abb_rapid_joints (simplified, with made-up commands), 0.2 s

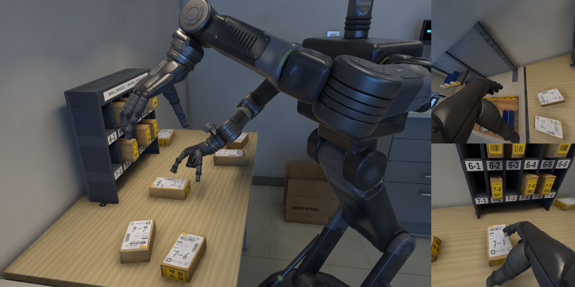R joints 14 48 -46 120 -6 -77 127, 441 -245 888, 50 31 -81, 54 -84 1, 96, tips 16 -12 123, 24 106 124, 6 106 126, -10 41 66, -22 39 60. L joints 96 27 -74 87 -118 89 -123, 566 93 1202, 0 0 -100, -100 0 0, 96, tips 15 12 123, 21 -106 124, 4 -106 125, -13 -107 122, -28 -104 102. Torso joints 382. Base. Camera 641 686 1412, -30 -87 -40, -94 33 -3
T_ROB_R: MoveAbsJ [14.4,47.7,-46.1,120.1,-5.9,-77.2,126.9], v10, fine, tool0;
T_ROB_R: g_MoveTo 96.0;
T_ROB_R: Set_thumb [15.6,-12.4,122.8];
T_ROB_R: Set_index [23.5,106.0,124.2];
T_ROB_R: Set_middle [6.0,106.0,125.7];
T_ROB_R: Set_ring [-10.2,40.6,66.3];
T_ROB_R: Set_little [-21.7,38.6,59.8];
T_ROB_L: MoveAbsJ [95.9,26.7,-74.1,87.4,-117.5,89.5,-123.1], v10, fine, tool0;
T_ROB_L: g_MoveTo 96.0;
T_ROB_L: Set_thumb [15.1,12.0,123.1];
T_ROB_L: Set_index [21.1,-105.6,124.2];
T_ROB_L: Set_middle [4.0,-106.2,125.3];
T_ROB_L: Set_ring [-12.5,-106.9,121.5];
T_ROB_L: Set_little [-28.1,-104.4,102.2];
Set_torso [382.3];
Set_base [0.0,0.0,0.0];

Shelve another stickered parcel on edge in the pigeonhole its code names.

T_ROB_R: MoveAbsJ [12.1,37.4,-46.3,118.5,-18.7,-91.3,137.2], v300, fine, tool0;
T_ROB_R: Set_thumb [15.5,-12.1,122.9];
T_ROB_R: Set_index [23.5,106.0,124.4];
T_ROB_R: Set_middle [5.9,106.2,125.7];
T_ROB_R: Set_ring [-10.3,40.6,65.7];
T_ROB_R: Set_little [-21.4,38.6,59.8];
T_ROB_L: MoveAbsJ [95.8,26.7,-74.1,87.4,-117.6,89.4,-123.1], v10, fine, tool0;
Set_torso [383.2];
Set_base [0.0,0.2,0.0];
